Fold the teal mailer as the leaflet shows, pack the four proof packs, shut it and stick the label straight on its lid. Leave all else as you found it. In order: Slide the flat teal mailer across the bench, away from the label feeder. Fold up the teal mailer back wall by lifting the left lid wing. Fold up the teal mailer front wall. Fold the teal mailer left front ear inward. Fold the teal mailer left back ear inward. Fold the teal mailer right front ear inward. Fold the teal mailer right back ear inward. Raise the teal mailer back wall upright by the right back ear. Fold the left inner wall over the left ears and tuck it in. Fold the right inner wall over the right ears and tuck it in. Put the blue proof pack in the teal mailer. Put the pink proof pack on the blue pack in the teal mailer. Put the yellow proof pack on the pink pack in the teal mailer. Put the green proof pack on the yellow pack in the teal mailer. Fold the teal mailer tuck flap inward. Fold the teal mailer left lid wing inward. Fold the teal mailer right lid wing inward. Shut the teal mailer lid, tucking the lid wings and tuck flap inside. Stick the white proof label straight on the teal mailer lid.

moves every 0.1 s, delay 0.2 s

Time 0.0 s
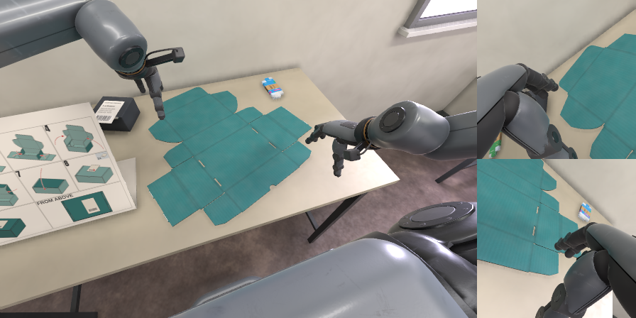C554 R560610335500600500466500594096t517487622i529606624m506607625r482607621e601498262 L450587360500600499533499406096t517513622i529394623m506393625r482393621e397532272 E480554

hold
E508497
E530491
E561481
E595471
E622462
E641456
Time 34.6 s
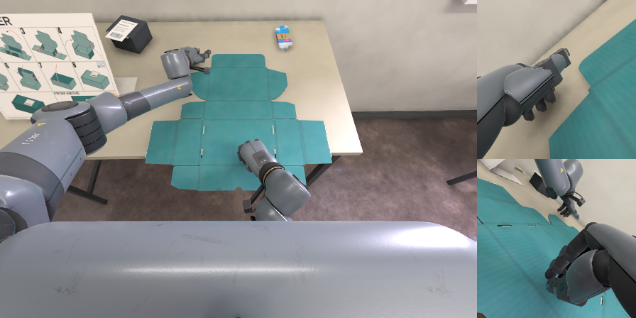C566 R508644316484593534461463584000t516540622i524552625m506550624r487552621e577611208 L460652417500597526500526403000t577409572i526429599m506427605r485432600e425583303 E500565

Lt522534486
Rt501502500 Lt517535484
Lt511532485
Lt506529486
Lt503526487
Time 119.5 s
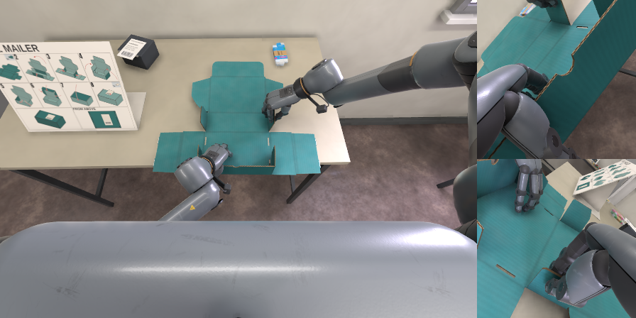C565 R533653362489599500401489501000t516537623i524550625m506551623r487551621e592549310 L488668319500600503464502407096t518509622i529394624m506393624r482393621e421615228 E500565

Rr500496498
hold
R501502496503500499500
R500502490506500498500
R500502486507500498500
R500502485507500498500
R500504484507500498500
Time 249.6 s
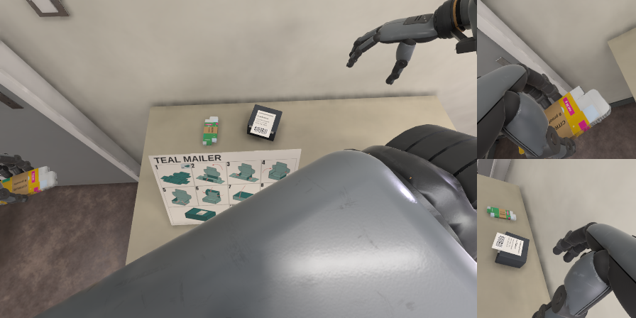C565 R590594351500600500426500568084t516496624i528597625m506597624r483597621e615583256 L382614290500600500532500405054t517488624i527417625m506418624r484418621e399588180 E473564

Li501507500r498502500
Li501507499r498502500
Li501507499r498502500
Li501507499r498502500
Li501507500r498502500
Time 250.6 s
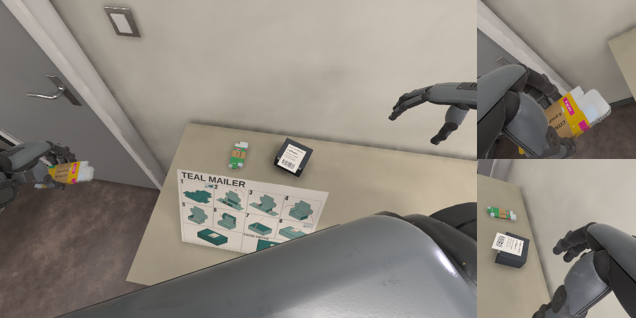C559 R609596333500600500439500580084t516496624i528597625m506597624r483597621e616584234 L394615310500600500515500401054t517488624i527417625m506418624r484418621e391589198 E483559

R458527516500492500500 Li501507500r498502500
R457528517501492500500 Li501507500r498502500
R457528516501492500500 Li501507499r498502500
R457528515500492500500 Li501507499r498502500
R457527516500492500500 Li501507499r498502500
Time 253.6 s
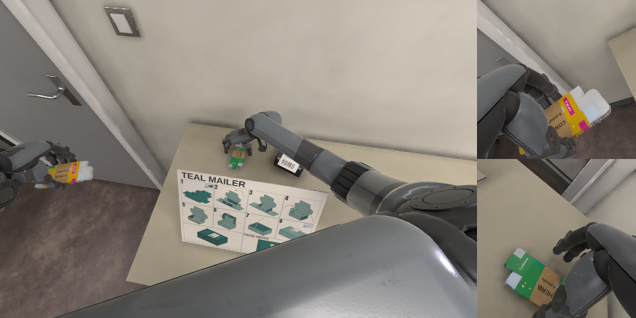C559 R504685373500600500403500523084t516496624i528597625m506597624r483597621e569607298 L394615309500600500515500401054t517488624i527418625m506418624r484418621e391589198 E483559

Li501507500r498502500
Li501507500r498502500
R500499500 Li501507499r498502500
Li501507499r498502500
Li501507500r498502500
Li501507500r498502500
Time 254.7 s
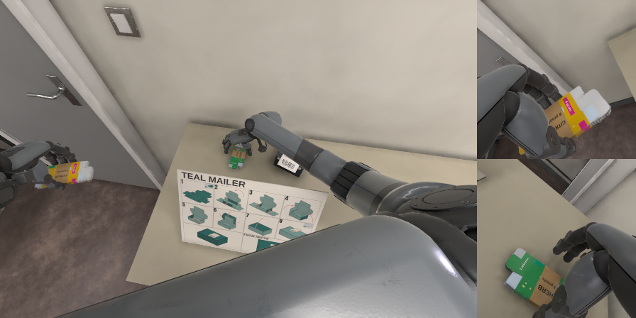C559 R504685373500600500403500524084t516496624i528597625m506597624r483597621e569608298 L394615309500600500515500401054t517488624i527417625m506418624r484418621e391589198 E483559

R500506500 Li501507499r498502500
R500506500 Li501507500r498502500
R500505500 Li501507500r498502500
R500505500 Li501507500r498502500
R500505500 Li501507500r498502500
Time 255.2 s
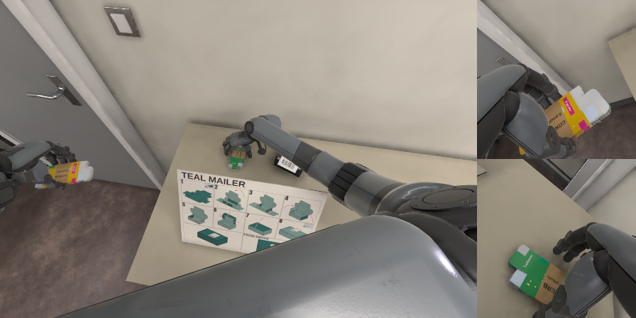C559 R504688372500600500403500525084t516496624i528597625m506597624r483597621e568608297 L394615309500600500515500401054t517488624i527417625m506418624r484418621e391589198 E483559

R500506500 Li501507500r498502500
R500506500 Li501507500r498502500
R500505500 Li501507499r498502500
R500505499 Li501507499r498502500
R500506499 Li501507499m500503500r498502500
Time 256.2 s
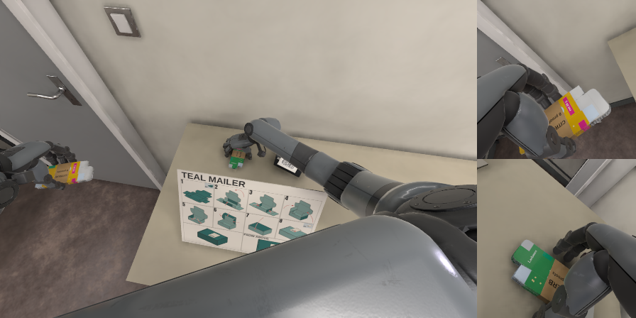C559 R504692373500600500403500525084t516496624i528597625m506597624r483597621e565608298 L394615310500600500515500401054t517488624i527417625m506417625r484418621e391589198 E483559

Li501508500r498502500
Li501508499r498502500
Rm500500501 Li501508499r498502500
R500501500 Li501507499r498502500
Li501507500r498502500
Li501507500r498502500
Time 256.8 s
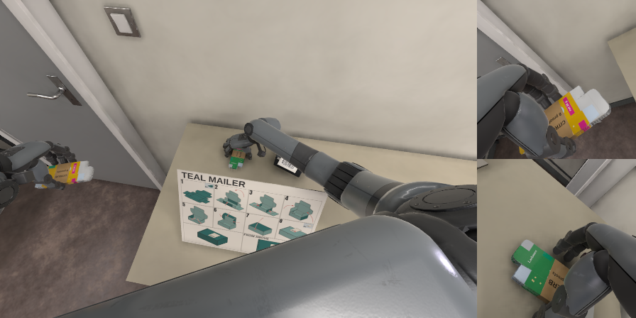C559 R504692373500600500403500525084t516496624i528597625m506597624r483597621e565608298 L394615310500600500515500401054t517488624i527417625m506417625r484418621e391589198 E483559

Lt500487499i501507500r498502500
Li501508500r498502500
Rt501503500i500496500m500498500r500496500 Li501508499r498502500
Rt501508500i499490500m500492500r501490500 Li501508499r498502499
Rt500511500i499487500m500489500r501487500 Li501507499r498502499
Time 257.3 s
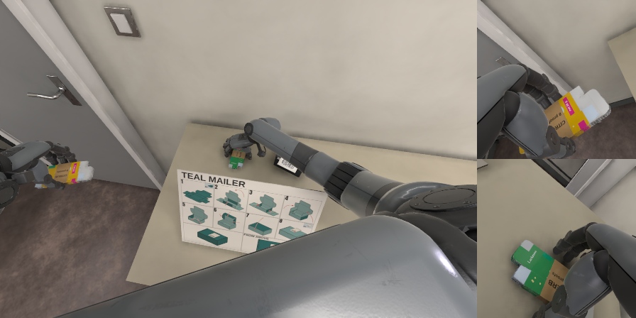C559 R504692373500600500403500525084t516497624i528597625m506597625r483597621e565608298 L394615310500600500515500401054t516488624i527417625m506417625r484418621e391589198 E483559

Rt500511500i499488500m500488500r501487500 Li501507500r498502500
Rt500511500i499489500m500488500r501489500 Li501507500r498502500
Rt500510500i500495500m500489500r500495500 Li501507500r498502500
Rt500501500i500499500m500501500r500500501 Li501507500r498502500
Rt500506500i500497500r500499500 Lt501487499i501507500r498502500
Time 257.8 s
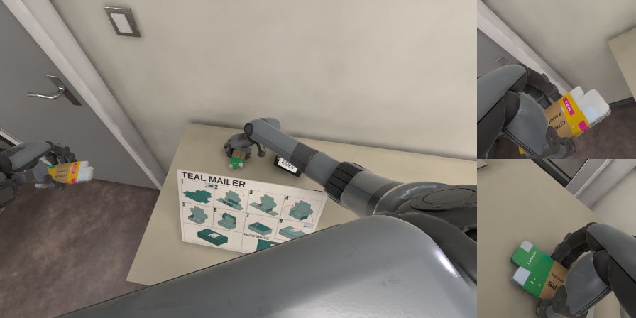C559 R504692373500600500403500525057t517509624i527581625m506584625r484580621e565608298 L394615310500600500515500401054t516488624i527417625m506417625r484418621e391589198 E483559

Rt500511499i500494499m500503499 Li501507500r498502500
Rt501512499i499493499 Li501508499r498502500
Rt501513499i499491499m500495500 Li501508499r498502500
Rt501513499i499490499 Lt502487498i501507499r498502500
Rt501513499 Li501507500r498502500
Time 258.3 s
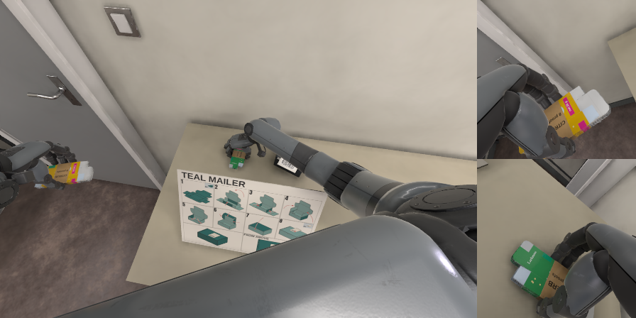C559 R504692373500600500403500525056t517511624i527581624m506584624r484581621e565608298 L394615310500600500515500401054t516488624i527418625m506417625r484418621e391589198 E483559

Rt501514499 Li501507500r498502500
Li501508500r498502500
Li501508500r498502500
Li501508499r498502500
R500498499 Li501508499r498502500
R500489499 Li501508499r498502500
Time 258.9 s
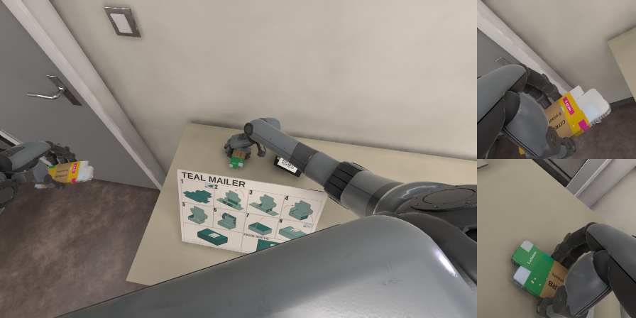C559 R504692373500600500403500525054t517511624i527581624m506582624r484581621e565608298 L394615310500600500515500401054t517487623i527417625m506417625r484418621e391589198 E483559

R501476500 Li501508500r498502500
R501462500 Lt500487499i501508500r498502500
R503453499499501500500 Li501508500r498502500
R507450498499504500500 Li501508500r498502500
R511451496500506500500 Lt501487499i501507500r498502500
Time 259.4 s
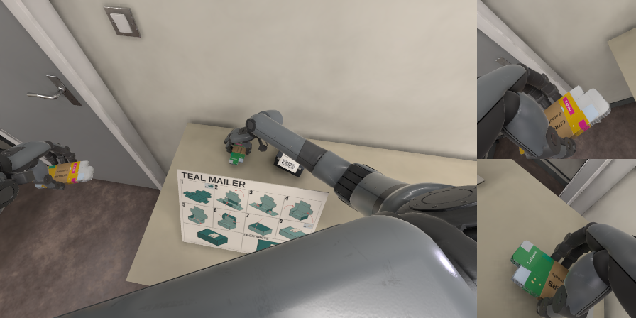C559 R504680372500600500403500525054t517511624i527581624m506582625r484581621e571608296 L394615309500600500515500401054t517487623i527417625m506417625r484418621e391589198 E483559

R517454494500509500500 Li501507499r498502500
R523455492499512500500 Li501508499r498502500
R526457491499514500500 Li501508499r498502500
R527459491499514500500 Li501507500r498502500
R528460491499515500500 Li501507500r498502500
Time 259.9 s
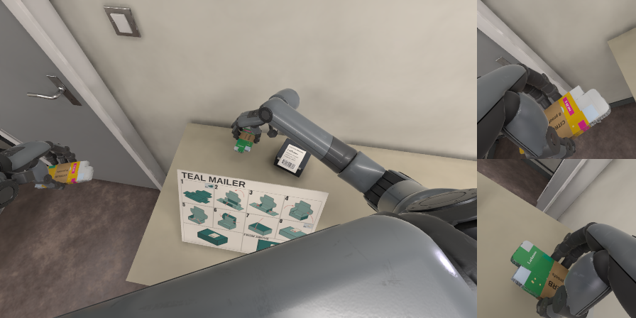C559 R513654369500600500409500540054t517511624i527581624m506582625r484581621e585605291 L394615309500600500515500401054t517488623i527417625m506417625r484418621e391589198 E483559

R529459491500515500500 Li501507500r498502500
R529459491500515500500e518495482 Li501508500r498502500
R529460490499515500500 Li501508500r498502500
R530460490499515499500 Li501508500r498502500
R529460491499515499500 Li501508499r498502500
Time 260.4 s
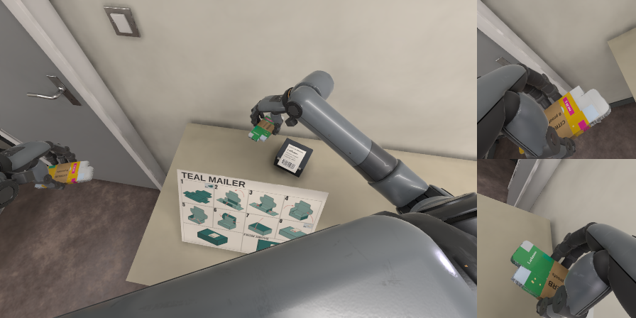C559 R528632364500600500423499564054t517511624i527581624m506582625r484581621e598602281 L394615310500600500515500401054t517487623i527417625m506417625r484418621e391589198 E483559

R529459491499515500500 Li501508499r498502500
R529459491499516500500 Li501507499r498502500
R529459491500516499500 Lt502487499i501507500r498502500
R528462491500514499500 Li501507500r498502500
R523469493499511500500 Li501507500r498502500
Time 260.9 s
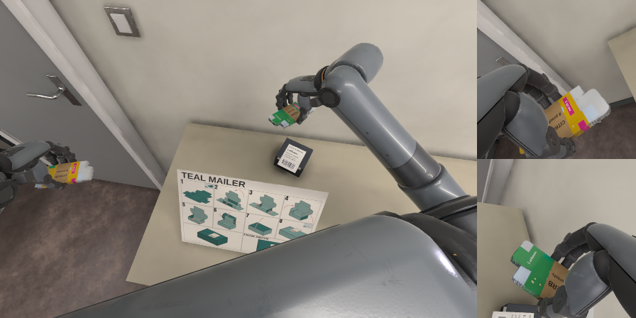C559 R543609359500600500445500583054t517511624i527581624m506582625r484581621e606598274 L394615310500600500515500401054t517488624i527417625m506417625r484418621e391589198 E483559

R516478495499508500500 Li501508500r498502500
R508489498 Li501508500r498502500
R502497500 Lt500487499i501508500r498502500
Li501508499m499504499r498502500
Li501508499r498502500
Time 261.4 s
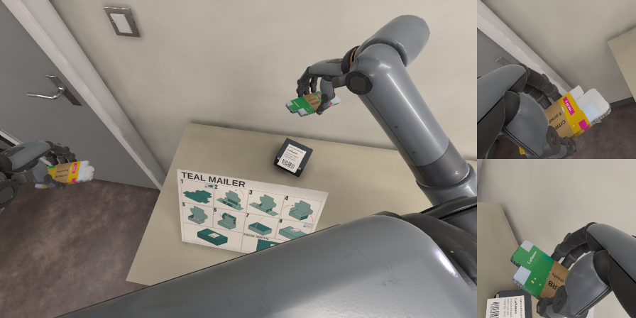C559 R552597355500600500458500591054t517511624i527581624m506582625r484581621e608595272 L394615310500600500515500401054t517487624i527417625m506417625r484418621e391589198 E483559

Li501508499r498502500
R500500500500501500500 Li501507500r498502500
Li501507500r498502500 B499500503
R500500500500500500500 Li501507500r498502500 B497500511
Li501507500r498502500 B493500524
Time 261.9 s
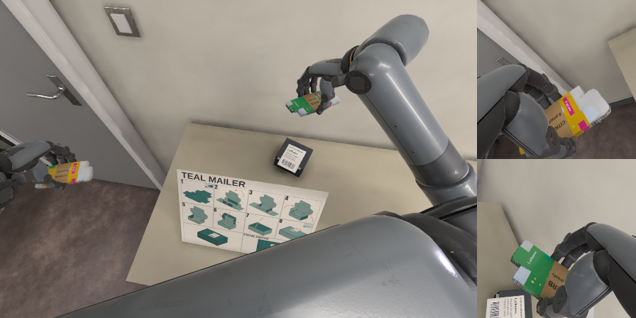C559 R552597356500600500459500591054t517511624i527581624m506582625r484581621e608595272 L394615310500600500515500401054t517488624i527417625m506418624r484418621e391589198 E483559

R499499499 Li501507500r498502500 B490500537
L499499497i501508500r498502500 B487499547
Li501508500r498502500 B485499556
R499499499 L499500498i501508500r498502500 B482499563
Li501507499r498502500 B480499569
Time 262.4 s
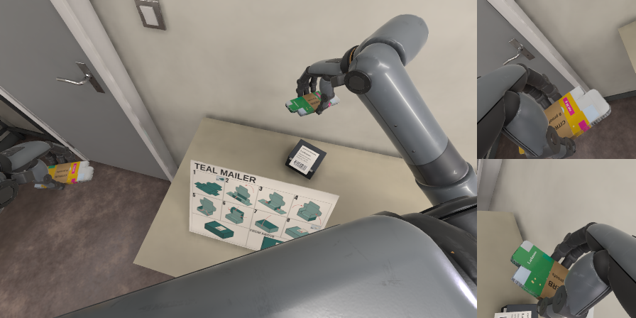C559 R552597356500600499458500591054t517511624i527581624m506582625r484581621e609595271 L394615309500600500515500401054t517488624i527417625m506418624r484418621e391589201 E483559

Li501507499r498502500 B478499574
R500499499 L500499498i501507499r498502500 B478498578
Lt501487499i501507500r498502500 B478498580
Li501507500r498502500 B478498580
Li501507500r498502500 B478498576
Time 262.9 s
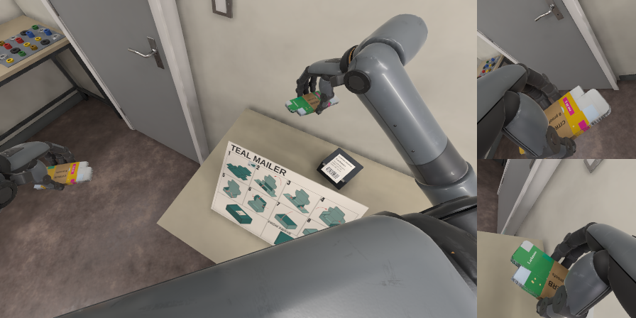C559 R551597356500600499458500591054t517511624i527581624m506582625r484581621e610595270 L393615309500600500515500401054t517488624i527417625m506418624r484418621e390589203 E483559

Li501508500r498502500 B479498572
Li501508500r498502500 B480499567
Li501507500r498502500 B483499559
L501500501i501507500r498502500 B485499551
R501501501 L501500502i501507499r498502500 B488499542
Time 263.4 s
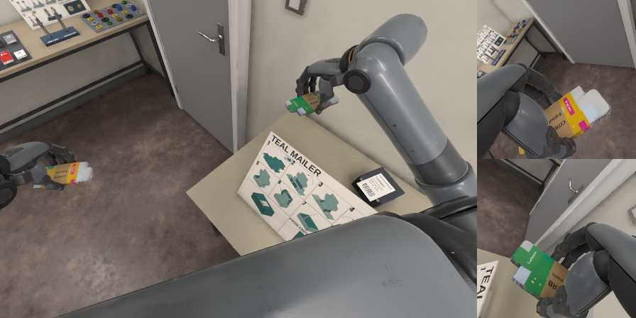C559 R551597356500600500458500591054t517511624i527581624m506582625r484581621e609595272 L393615309500600501515500401054t517488624i527417625m506418624r484418621e391589201 E483559

Li501508499r498502500 B491499531
Li501507499r498502500 B494499520
R502500501 L501500502i501507500r498502500
L502500502i501507500r498502500
L501500502i501507500r498502500
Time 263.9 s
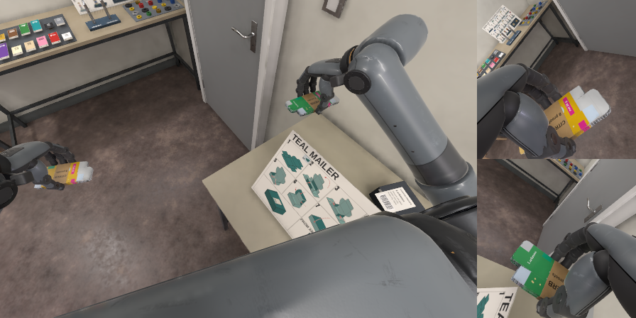C559 R552597356500600500458500591054t517511624i527581624m506582625r484581621e609595273 L393615309500600501515501401054t517488624i527417625m506418624r484418621e392589199 E483559

Rm500497499 Li501507500r498502500
Li501507500r498502500
Li501508500r498502500
Li501508500r498502500
Li501507500r498502500
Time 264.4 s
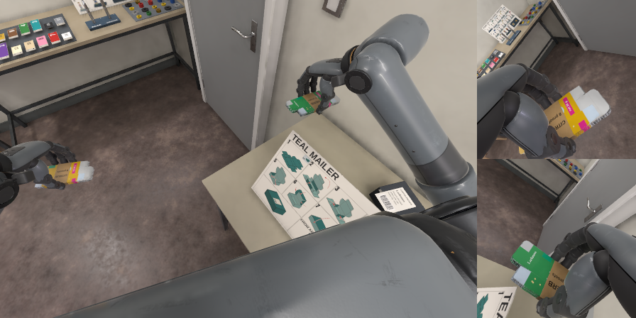C559 R552597356500600499458500591054t517511624i527580624m506581624r484581621e608595272 L394616310500600500515500401054t517488624i527417625m506418624r484418621e391589198 E483559

Li501507499r498502500
Li501507499r498502500
Li501507499r498502500 B500500500
Li501507500r498502500 B497500500
Li501507500r498502500 B490500500
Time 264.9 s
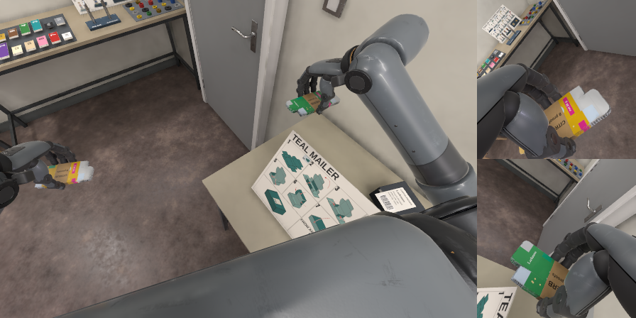C559 R552597356500600499458500591054t517511624i527580624m506581624r484581621e608595272 L394615310500600500515500401054t517488624i527417625m506418624r484418621e391589198 E483559

Li501507500r498502500 B482500499
Li501508500r498502500 B474500497
Li501508500r498502500 B466500496
Li501507500r498502500 B459501495
Li501507500r498502500 B453501495
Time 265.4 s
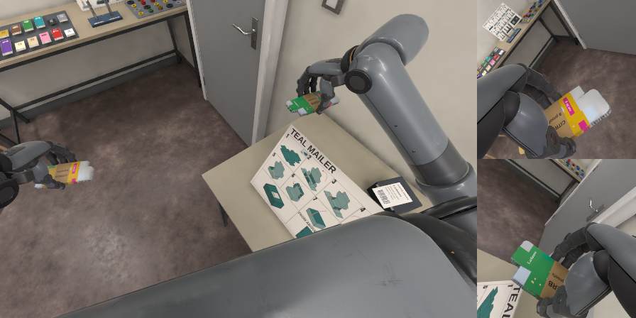C559 R552597356500600499458501591054t517511624i527580624m506581624r484581621e608595273 L394616309500600500515500401054t517488624i527417625m506418624r484418621e391589199 E483559

Li501507499r498502500 B448501496
Li501508499r498502500 B442501499
Li501507499r498502500 B438501499
Lt502487499i501507500r498502500 B434501500
Li501507500r498502500 B431501500
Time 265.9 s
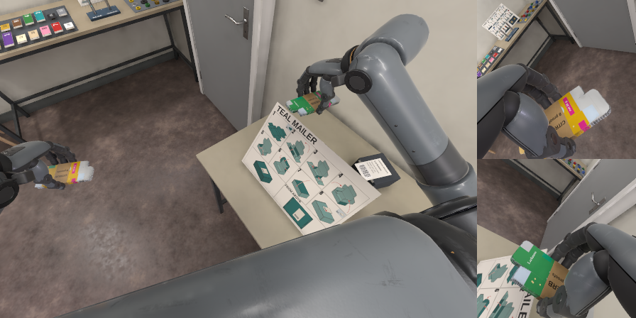C559 R552597356500600499458501591054t517511624i527580624m506581624r484581621e608595275 L394616309500600500515500401054t517488624i527418625m506418624r484418621e391589201 E483559

Li501507500r498502500 B429500501
Lt501487499i501508500r498502500 B428500501
Li501508500r498502500 B428500501
Li501508500r498502500 B428500500
Lt500487498i501508499r498502500 B430500500
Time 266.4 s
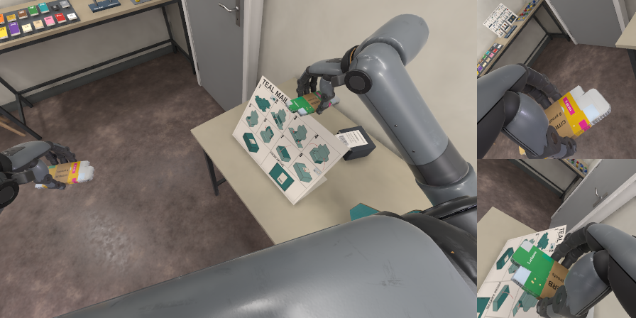C559 R552597356500600500458500591054t517511624i527580624m506581624r484581621e607595276 L394615310500600500515500401054t518488624i527417625m506418624r484418621e390589202 E483559

Li501508499r498502500 B433500500
Li501507500r498502500 B436500500
Li501507500r498502500 B440500500
Li501507500r498502500 B445500500
Li501508499r498502500 B450500500
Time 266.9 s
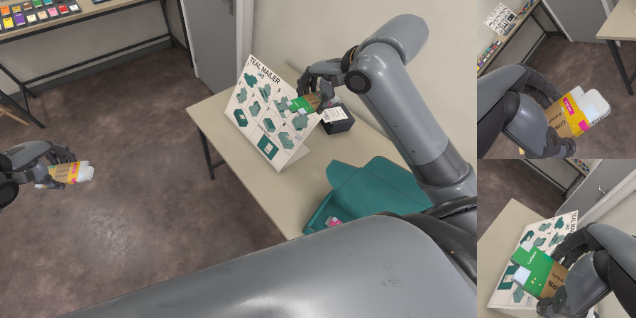C559 R552597356500600500458500591054t517511624i527580624m506581624r484581621e607595276 L394615310500600501515500401054t517488623i527417625m506418624r484418621e390590202 E483559

Li501508499r498502500 B456500500
Li501507499r498502500 B463500500
Li501507500r498502500 B470500500
Li501507500r498502500 B478500500
Li501507500r498502500 B486500500
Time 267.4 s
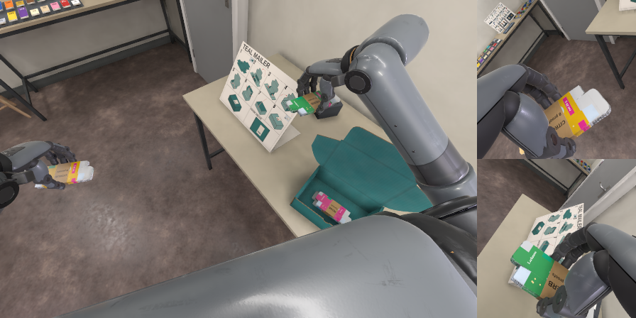C559 R552597356500600500458500591054t517511624i527580624m506581624r484581621e608595275 L394615310500600501515501401054t517488623i527417625m506418624r484418621e391590201 E483559

Li501508500r498502499 B494500500
Li501508500r498502499
Li501508499r498502500
Li501507499r498502500
Li501507499r498502500
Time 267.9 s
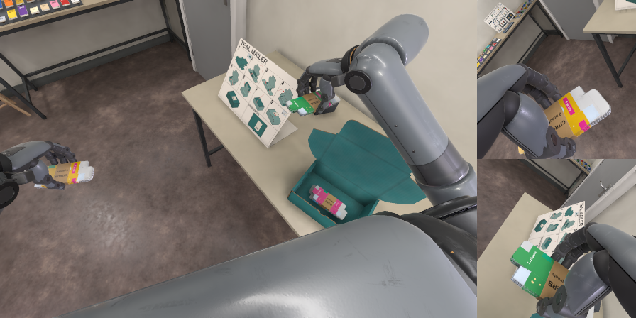C559 R552597356500600500458500591054t517511624i527580624m506581624r484581621e608595272 L394615310500600500515500401054t517488623i527417625m506418624r484418620e391590198 E483559

Li501507500r498502500
Li501507500r498502500
Li501507500r498502500
Li501508500r498502500
Li501508500r498502500
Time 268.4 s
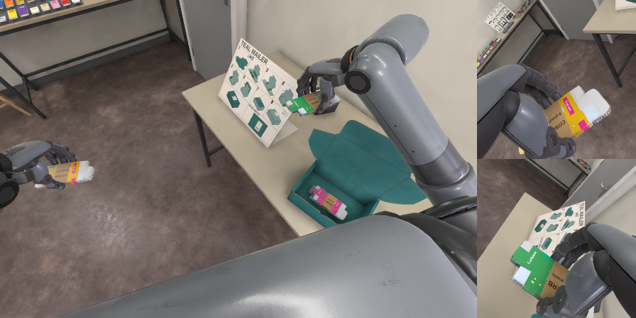C559 R552597356500600500458500591054t517511624i527580624m506581624r484581621e608595273 L394615310500600500515500401054t517488623i527417625m506418624r484418621e391589199 E483559

Li501508500r498502500
Li501507499r498502500 B500500496
Li501507499r498502500 B500500489
Li501507499r498502500 B500500478
R501500500 L501500501i501507500r498502500 B500500467
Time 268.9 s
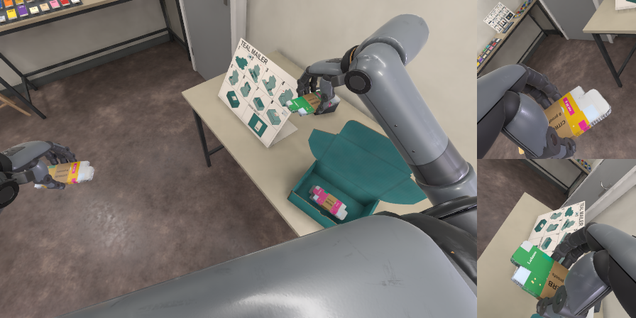C559 R552597356500600500458500591054t517511624i527580624m506581624r484581621e608595273 L394615310500600500515500401054t517488623i527417625m506418624r484418621e392589198 E483559

R502500500 Li501507500r498502500 B500500457
Li501507500r498502500 B500500450
L501499500i501508500r498502500 B500500443
R501500499 L501499500i501508500r498502500 B500500437
Li501508500r498502500 B500500430
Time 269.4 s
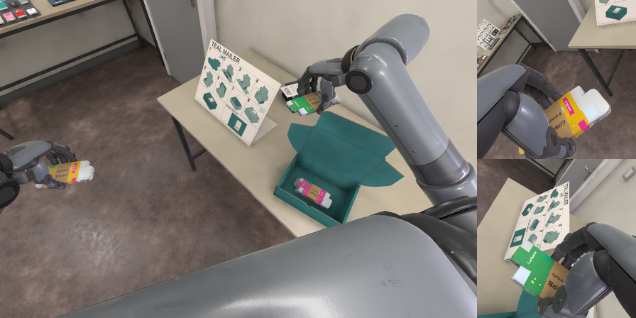C559 R552597356500600500458500591054t517511624i527580624m506581624r484581621e607595274 L394616310500600500515500401054t517488623i527417625m506418624r484418621e392590196 E483559

Li501507499r498502500 B500500425
R501500500 L501500501i501507499r498502500 B500500422
Li501507499r498502500 B500500419
Li501507500r498502500 B500500417
Li501507500r498502500 B500500416
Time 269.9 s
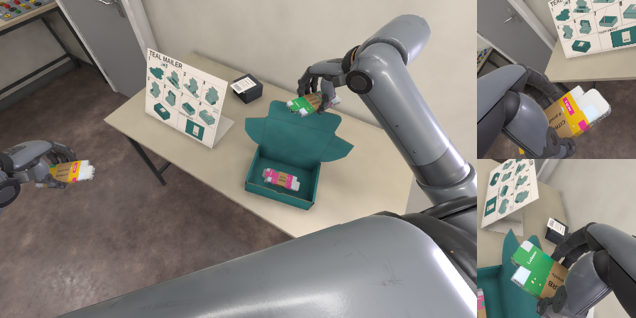C559 R552597356500600500458500591054t517511624i527580624m506581624r484581621e607595275 L394616310500600500515500401054t517488623i527417625m506418624r484418621e392590195 E483559

Li501507500r498502500 B500500418
Li501508500r498502500 B500500420
Li501508500r498502500 B500500424
Li501508500r498502500 B500500428
Li501507499r498502500 B500500434
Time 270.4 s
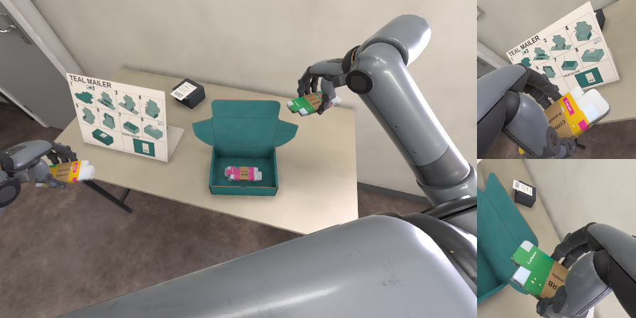C559 R552597356500600499458500591054t517511624i527580624m506581624r484581621e607595275 L394616310500600500515500401054t517488623i527417625m506418624r484418621e392590195 E483559

Li501507499r498502500 B500500441
L499500499i501507499r498502500 B500500449
R499499500t502514499i500491500r499497499 Li501507500r498502500 B500500456
L499500499i501507500r498502500 B500500465
R499500500 Li501507500r498502500 B500500475
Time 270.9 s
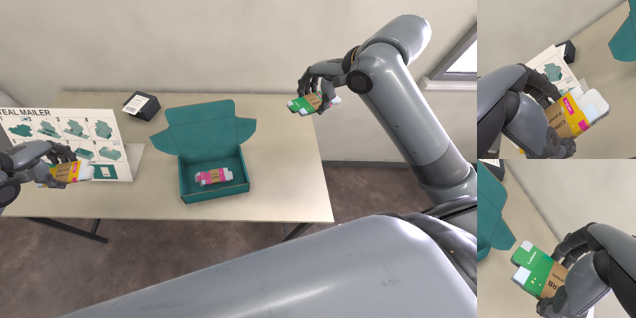C559 R552597356500600500458500591054t517511624i527580624m506581624r484581621e608595273 L394616310500600500515500401054t517488623i527417625m506418624r484418621e391590197 E483559

R499500500 Lt500487499i501508500r498502500 B500500485
R498500500 L499500498i501508500r498502500
Li501508500r498502500
Lt501487499i501507499r498502500
L500499500i501507499r498502500
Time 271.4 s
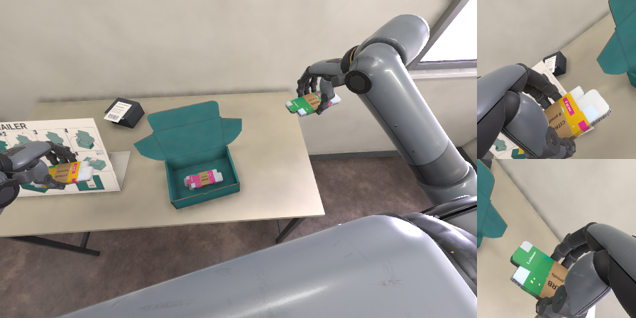C559 R552597356500600499458500591054t517511624i527580625m506581624r484580620e608595272 L394616309500600500515500401054t516488623i527418625m506418624r484418621e391589198 E483559

Li501507499r498502500
Li501507500r498502500
Li501507500r498502500
Li501507500r498502500
Li501507500r498502500
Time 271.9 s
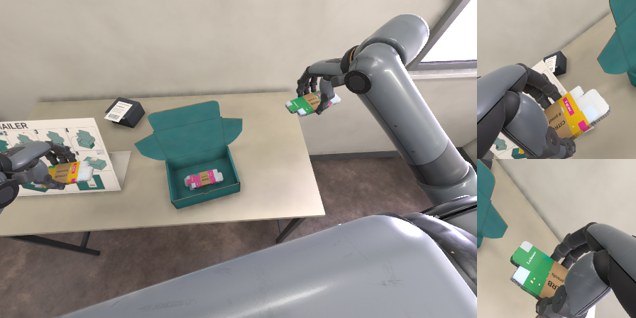C559 R552597356500600500458500591054t517511624i527580625m506581624r484580620e608595272 L394615309500600500515500401054t516488623i527417625m506418624r484418621e391589198 E483559

Li501507500r498502500
Li501507500r498502500
R500504500e500504500 L500504500i501507500r498502500e500504500
R500511500e500512500 L500511500i501507499r498502500e500512500
R500519500e500519500 L500519500t502487499i501507499r498502500e500519500
R500525500e500522498 L500525500i501507499r498502500e501522499
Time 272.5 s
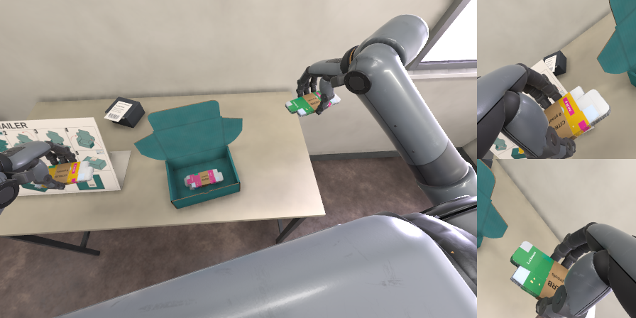C559 R552597356500600500458500591054t517511624i527580625m506581624r484580620e608595272 L394616310500600500515500401054t516488623i527417625m506418624r484418621e391589198 E483559

R500526500t500514499i500491499r499498500e500522497 L500526500i501507500m499503500r498502500e501522499
R500522500e500521499 L500522500t501487499i501507500m499503500r498502500e501521499
R500520500e500520500 L500520500i501507500m499504500r498502500e500520500
R500520500e500520500 L500520500i501508500r498502500e500520500
R501519499e500520500 L500519500i501508500r498502500e500520500
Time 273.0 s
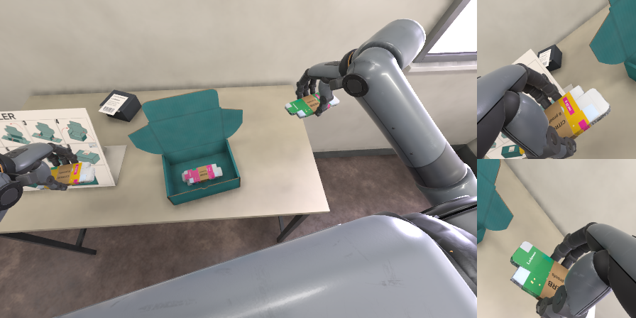C559 R552599356500600500458500591054t517510624i527580625m506581624r484580620e608595271 L394617310500600500515500401054t517487624i527417625m506417625r484418621e392589198 E483559

R500519499e500520500 L500519500i501508500r498502500e500520500
R500516500e500519502 L500516500t500487499i501508499m499504499r498502500e499519500
R500510500e500515504 L501510499i501508499m499504499r498502500e498515501
Li501507500r498502500
L500500500i501507500m499503500r498502500
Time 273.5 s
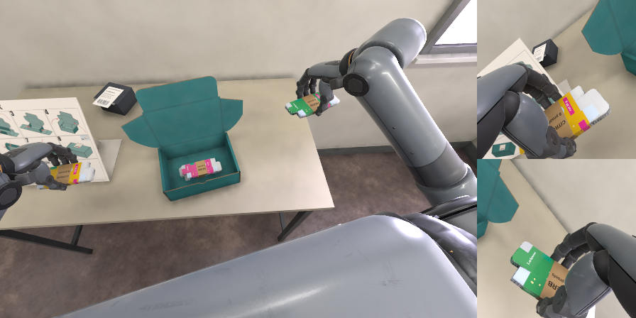C559 R552598356500600500458500591054t517510624i527580625m506581624r484580620e608595272 L394616310500600500515500401054t517488624i527418625m506418625r484418621e392589198 E483559

Li501507500m499503500r498502500
Lt501487499i501507500r498502500
Li501507499m499504499r498502500
Li501507499m499504499r498502500 E509499
Li501507499m499504499r498502500 E531494
